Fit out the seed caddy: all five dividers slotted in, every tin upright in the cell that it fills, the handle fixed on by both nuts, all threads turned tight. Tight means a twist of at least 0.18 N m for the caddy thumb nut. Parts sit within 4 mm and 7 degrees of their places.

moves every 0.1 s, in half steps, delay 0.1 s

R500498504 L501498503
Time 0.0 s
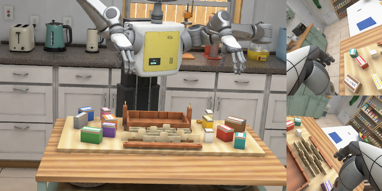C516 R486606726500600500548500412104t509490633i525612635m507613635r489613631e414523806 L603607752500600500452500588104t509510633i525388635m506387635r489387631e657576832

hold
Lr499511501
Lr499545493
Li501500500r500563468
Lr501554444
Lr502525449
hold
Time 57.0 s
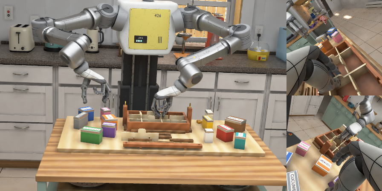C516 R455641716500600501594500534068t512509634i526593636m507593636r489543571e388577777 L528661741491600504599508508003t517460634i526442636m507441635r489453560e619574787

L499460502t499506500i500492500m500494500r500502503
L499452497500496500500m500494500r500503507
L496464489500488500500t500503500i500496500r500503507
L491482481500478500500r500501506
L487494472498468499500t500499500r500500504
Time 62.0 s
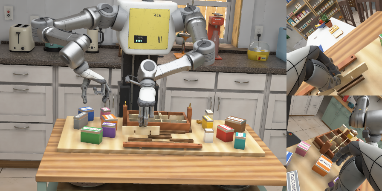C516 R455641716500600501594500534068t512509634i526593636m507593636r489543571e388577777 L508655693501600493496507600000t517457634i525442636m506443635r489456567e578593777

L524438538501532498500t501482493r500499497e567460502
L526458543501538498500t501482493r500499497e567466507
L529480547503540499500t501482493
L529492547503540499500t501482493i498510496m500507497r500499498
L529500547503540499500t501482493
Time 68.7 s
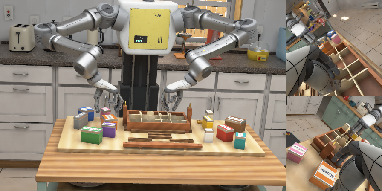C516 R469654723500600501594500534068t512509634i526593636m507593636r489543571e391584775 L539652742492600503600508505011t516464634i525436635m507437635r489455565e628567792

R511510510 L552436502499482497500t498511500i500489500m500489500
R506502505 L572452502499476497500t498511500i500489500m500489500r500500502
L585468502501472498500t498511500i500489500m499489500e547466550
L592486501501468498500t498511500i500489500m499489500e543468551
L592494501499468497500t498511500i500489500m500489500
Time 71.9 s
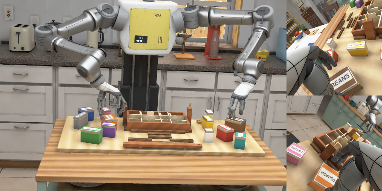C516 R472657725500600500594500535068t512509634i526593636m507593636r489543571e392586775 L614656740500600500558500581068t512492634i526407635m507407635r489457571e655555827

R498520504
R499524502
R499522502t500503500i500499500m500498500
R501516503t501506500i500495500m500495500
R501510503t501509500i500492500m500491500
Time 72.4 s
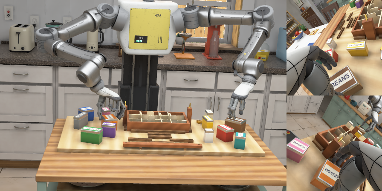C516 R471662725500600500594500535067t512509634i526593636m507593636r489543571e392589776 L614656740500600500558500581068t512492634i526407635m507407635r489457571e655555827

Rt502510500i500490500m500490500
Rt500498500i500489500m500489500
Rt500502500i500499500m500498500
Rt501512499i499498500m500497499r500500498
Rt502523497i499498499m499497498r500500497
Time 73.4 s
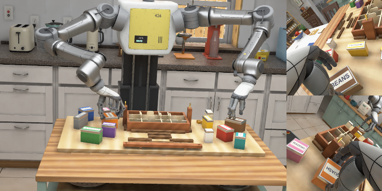C516 R471660725500600500594500535053t513516634i525585635m507585635r489544566e392589776 L614656740500600500558500581068t512492634i526407635m507407635r489457571e655555827

R505414504499498502500t501520497r500501497e496454489 Le497496488
R513408506500494500500t501520497i500490499r500501497e504456486
R529406509500486500500t501520497r500501497
R549410514502476501500t501520497
R568424516502468501500t501520497r500501498
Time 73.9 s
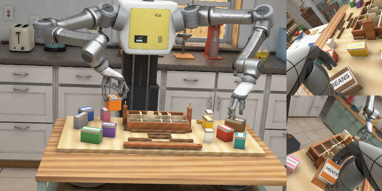C516 R476638726500600499591500542053t513516634i526585635m507585635r489545561e391578774 L614656740500600500558500581068t512492634i526407635m507407635r489457571e655554827

R579442519500462500500t501520497r500501499
R583464521500460500500t501520497
R580482522500462500500t501520497r500501500e584502451
R580494522502462501500t501520497e589506455
R580498522500460500500t501520497e597508457
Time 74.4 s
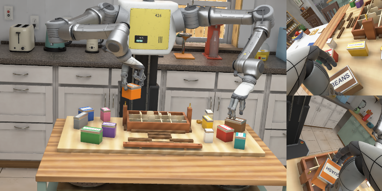C516 R496628731500600499572501569053t513516634i526585635m507585635r489547560e408575762 L614656740500600500558500581068t512492634i526407635m507407635r489457571e655554827

R582498523501460498500t501520497e598512464
R580498522501462498500t501520497e601506467
R580502522500462500500t501520497i499490499
R578510521498462499500t501520497
R581522520498462499500t501520497
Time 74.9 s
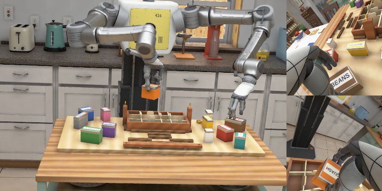C516 R518628736500600500543500590053t513516634i526585635m507585635r489547560e432577753 L614656740500600500558500581068t512492634i526407635m507407635r489457571e655554827

R578534521500462500500t501520497
R578544521500460500500t501520497
R578550521498462499500t501520497
R574550521498464499500t501520497e617516514
R564542519498468499500t501520497e606510518
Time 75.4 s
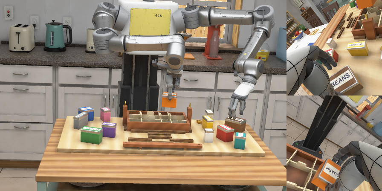C516 R539639740500600501509499600053t513516634i526585635m507585635r489547560e461582752 L614656740500600500558500581068t512492634i526407635m507407635r489457571e655554827

R544530514498476499500t501520497e580508517
R526518510498486499500t501520497e553506514
R509506504498494499500t501520497
Rt501520497
R497498503t501520497
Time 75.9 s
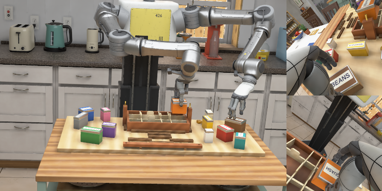C516 R549646743500600500493500600053t513516634i526585635m507585635r489547560e478584756 L614656740500600500558500581068t512492634i526407635m507407635r489457571e655554827

Rt501520497
Rt501520497
R496500500t501520497 L497502503
R496504500t501520497 L495506502499500497500
R496510500t501520497 L495514502
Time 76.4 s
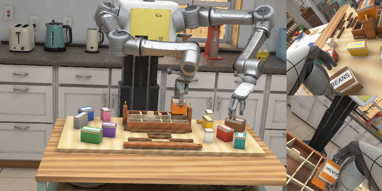C516 R549646742500600500494500600053t513516634i526585635m507585635r489547560e478584756 L614657740500600500558500581068t512492634i526407635m507407635r489457571e655554827

R497516501t501520497 L495520502
R497522501t501520497 L497524503
R497528503t501520497 L497522503t500498500i500502500m500502500
R496534505t501520497 L497514503t501494500i500506500m500505500
R497536503t501520497 L496508505t501491500i500509500m500508500
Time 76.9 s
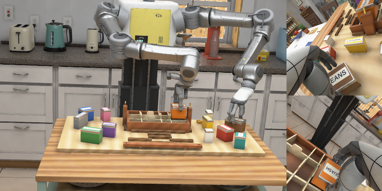C516 R548652742500600500494500600053t513516634i526585635m507585635r489547560e478587757 L614663739501600500558500581066t512491634i526408635m507408635r489457571e654559826

R498536504t501520497 Lt502489500i500511500m500510500
R498534504t500515498i499492499m500492498 L497500503t500499500i500511500m500511500
R497526503t500505500i500497500m500497500 Lt500498500i500501500m501500500
R497514503t500499500i500501500m500501500 Lt501489499i499502499m500501499r500500498
R497504501 Lt502478497i499503499m500502498r500500497
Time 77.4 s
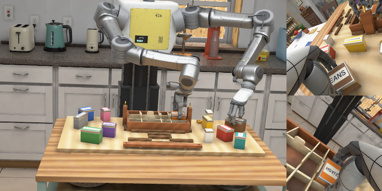C516 R548661742500600500494500600054t513515634i526585636m507585636r489547560e481592759 L614663739501600500558500581055t512488634i526417636m507416635r489457571e654560826

Ri500501500m500501500 Lt502479497i499507499m499506498r500500497
R497488503t500499500i500501500m500501500 L495494502t501480497i499511499m499510498r500500497
R497476503t500497500i500503500m500503500 L495488502t501482498i499512499r500500497
R497454503t499495500i500506500m500505500r500499503e497476492 L495476502t501482497r500500497
R495440502t500499500i500502500m500502500r500498505e494466489 L494464504t501481497r500500497
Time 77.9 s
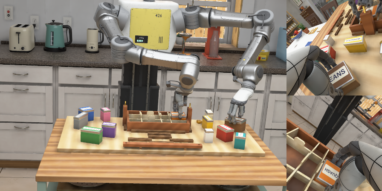C516 R548659742500600500494500600060t512512634i526588636m507589636r489547560e480592759 L614662739501600500558500581053t513484634i526416635m506415635r489457566e654560826

R488442497501506498500t500497500i500503500m500503500r500499506e486470487 L491450505t501480497i499510499r500499497
R478456490501512498500t499495500i500505500m499506500r500499506 L485442504500498500500t501480497r500499497
R461476480500522500500t499492500i500509500m499509500r500499505 L472436503500496500500t501480497
R445490470500530500500t498490500i500511500m500511500r500498504 L460436501500492500500t501480497r500499498
R435498464500536500500t499491500i500509500m500509500 L446436502502490501500t501480497
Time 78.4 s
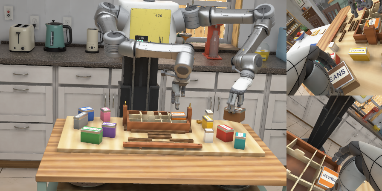C516 R545648740500600500502500600074t511506634i526596636m507596636r489545568e472586755 L612650740501600500557500582053t513484634i526416636m506415635r489456562e655553829

R433498460500538500500 L435436503500488500500t501480497r500499499
R433498460500538500500r500500501e432500495 L426436503500486500500t501480497r500498499
R433498460501538498500e434496496 L424440502500484500500t501480497
R432500462501538498500 L422446502499484502500t501480497
R431500459500538500500 L420456501499486502500t501480497
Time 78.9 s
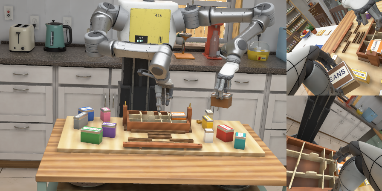C516 R528648729500600500535500594091t510497634i526605636m507605636r489543571e452586753 L596635740501600500547499588053t513484634i526416636m506415635r489453560e655551829

R433498460500538500500 L422470502500486500500t501480497e480504458
R433498460500538500500 L422480502500484500500t501480497
R430498461500538500500 L422490502500484500500t501480497
R432498462500538500500 L421496503500486500500t501480497
R433498460500538500500 L421498503500486500500t501480497
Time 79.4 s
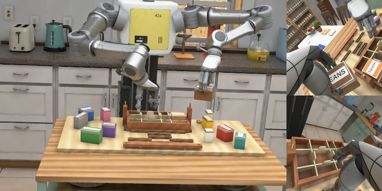C516 R509648717500600500568500573091t510497634i526605636m507605636r489543571e433587755 L574628740500600500533500595053t513484634i526416636m506415635r489453560e651553819

R434500461500538500500e452494513 L421498503500486500500t501480497
R433498460498540499500e453490511 L422498502500484500500t500480497
R433500460498540499500 L424496502498484499500t500480497
R433502460498538499500 L424498502498486499500t500480497m500509499e447514438
R434506461500538500500 L424502502500486500500t500480497e443516438
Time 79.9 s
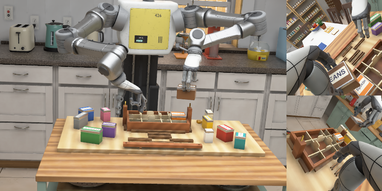C516 R493648707500600500588500548091t510497634i526605636m507605636r489543571e419585759 L556628740501600500520500598053t513484634i526416636m506415635r489453560e640559804

R434510461500538500500 L424510502500484500500t500480497e435522437
R434514461500538500500 L424520502500484500500t500480497m500509498e430532441
R434514461499538502500 L426530503500486500500t500480497e429538448
R436514462497538501500 L426538503499486502500t500480497e424542450
R436512462497538501500 L428544502497484501500t500480497
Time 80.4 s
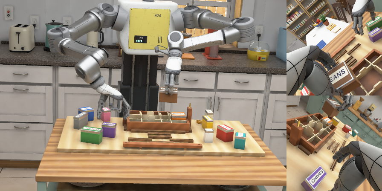C516 R476651696500600501599500515091t510497634i526605636m507605636r489543571e409585763 L536632740501600501507499600053t513484634i526416636m507415635r489453560e623566789

R435518464500538500500e486510511 L432552504500486500500t500480497
R442510462498536499500e493498506 L442540502500488500500t500480497
R450512470497532501500 L456536504500490500500t500480497
R463510481499524502500 L473524505t500480497
R479502488500514500500 L483512503497498501500t500480497
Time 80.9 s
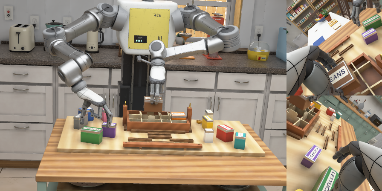C516 R458656685500600500598500480091t510497634i526605636m507605636r489543571e403586767 L519644740501600501494499600053t513484634i526416636m507415635r489453560e605576780

R493498497500506500500 L495504502497498501500t500480497
Lt500480497
Lt500480497
Lt500480497
Lt500480497
Lt500480497
L503498503t500480497
R505496504 L505498504t500480497
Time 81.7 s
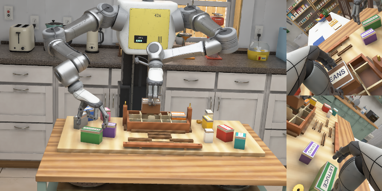C516 R456656684500600500597500476091t510497634i526605636m507605636r489543571e403586767 L517646740500600500493500600053t513484634i526416636m507415635r489453560e602579779

Lt500480497
Lt500480497
Lt500480497
Lt500480497
R501500503 Lt500480497
R503504503497500501500 Lt500480497
R503510503 L503498503501498498500t500480497
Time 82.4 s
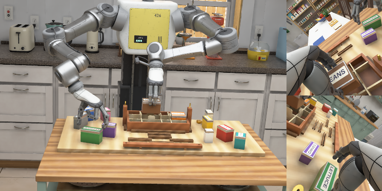C516 R456657684500600500597500476091t510497634i526605636m507605636r489543571e403586767 L517646740500600500493500600053t513484634i526416636m507415635r489453560e603579780

R503516503 L504500506t500480497
R503522503 L502506505t500480497
R501524503 L503514503t500480497
R501518503t500502500i500497500m500497500 L501520503t500480497
R503512503t501505500i500494500m500494500 L501526503t500480497
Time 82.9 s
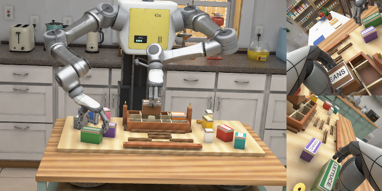C516 R457662683500600499597500476091t510497634i526605636m507605636r489543571e404589767 L518648740501600500492500600053t513484634i526416636m507415635r489453560e602580780

Rt501508500i500491500m500491500 L501530503t500480497
R500500504t502510500i500490500m500490500 L503532503t500480497
Rt500497500i500489500m500489500 L503528503t500490499i500505499m500505499
Rt500503500i499500500m500499499 L501520503t500501500i500501500m500501500e496508500
Rt500513501i499499500m500498499r500501497 L501510503i500499500m500499500
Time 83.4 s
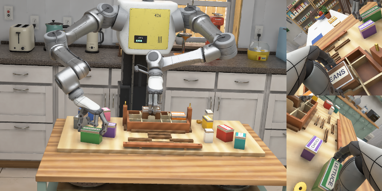C516 R457664684500600499597500476079t510501634i526596636m507596636r489543571e405590767 L518656740501600500492500600053t513485634i526416636m507415635r489453560e602586781

Rt502525500i499499500m500498499r501500497
R503492503t501521500i499494500m500493499r500500497 Lt500499500i500498500m500498500
R503486503t501519499i499490500m500490499r500500497 Lt500501500
R503474503t500517499i499488500m500488499r500500497 L503494503t499504500i500495500m500495500r500502505
R503460503t500518499r500500497 L503484503i500495500m500495500r500503507
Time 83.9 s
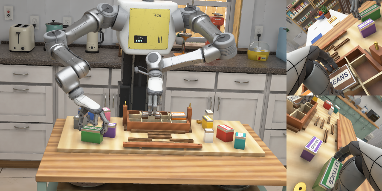C516 R457662684500600499597500476077t511505634i525598635m507598635r489544567e404590767 L518657740501600500492500600057t512487634i526413636m507413636r489453560e601586780

R507444510t500519499r500501497 L504470502r500503507
R512430517t500520500i500491501m500491500r500501497e486464496 L504452500r500501506
R522424528500496500500t500520500m500491499r500501497e481458502 L515448496500494500500t501495500i500504500m500505500r500500505
R534422542500494500500t500520500r500501497 L533456486500488500500r500500503
R546424557502494501500t500519500i499490500m499490499 L554472474500480500500i500504500
